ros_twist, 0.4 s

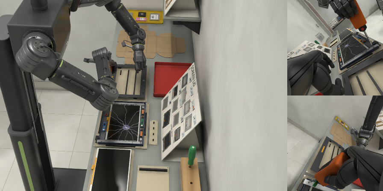R 263 214 196, -2 1 -100, 21 98 0, 35, tips 16 14 104, 15 63 105, 2 61 105, -11 59 102, -23 57 92. L 404 348 121, 0 -26 -96, -18 95 -26, 18, tips 14 -18 91, 14 -60 91, 5 -37 62, -8 -34 56, -18 -33 50. Base. Camera 510 -1317 1340, -3 77 -64, 100 5 2

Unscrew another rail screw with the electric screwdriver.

right_twist: {linear: {x: -0.006, y: -0.002, z: -0.034}, angular: {x: 0.00, y: 0.00, z: 0.00}}
right_gripper: {position: 0.020}
right_thumb: {thumb_x: 0.000, thumb_y: 0.000, thumb_z: 0.000}
right_index: {index_x: 0.000, index_y: 0.000, index_z: 0.000}
right_middle: {middle_x: 0.000, middle_y: 0.000, middle_z: 0.000}
right_ring: {ring_x: 0.000, ring_y: 0.000, ring_z: 0.000}
right_little: {little_x: 0.000, little_y: 0.000, little_z: 0.000}
left_twist: {linear: {x: 0.000, y: 0.000, z: 0.000}, angular: {x: 0.00, y: 0.00, z: 0.00}}
left_gripper: {position: 0.018}
left_thumb: {thumb_x: 0.000, thumb_y: 0.000, thumb_z: 0.000}
left_index: {index_x: 0.000, index_y: 0.000, index_z: 0.000}
left_middle: {middle_x: 0.000, middle_y: 0.000, middle_z: 0.000}
left_ring: {ring_x: 0.000, ring_y: 0.000, ring_z: 0.000}
left_little: {little_x: 0.000, little_y: 0.000, little_z: 0.000}
cmd_vel: {linear: {x: 0.000, y: 0.000}, angular: {z: 0.000}}
